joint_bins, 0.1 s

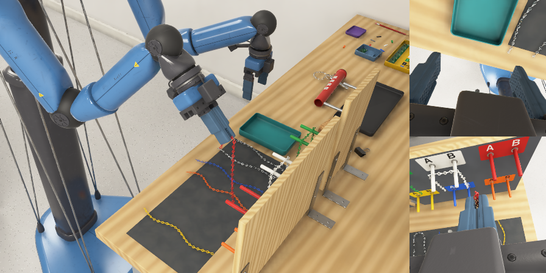R joints -21 20 118 -19 -93 18, 617 -91 1222, 73 -7 -68, -10 -100 0, 5. L joints 22 12 101 0 -113 -22, 469 372 1018, 0 0 -100, 0 -100 0, 94. Torso joints 831. Camera 918 -671 1797, -39 64 -66, 84 54 3

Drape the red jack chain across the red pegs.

128 129 127 128 128 128 0 128 128 128 128 128 128 255 128
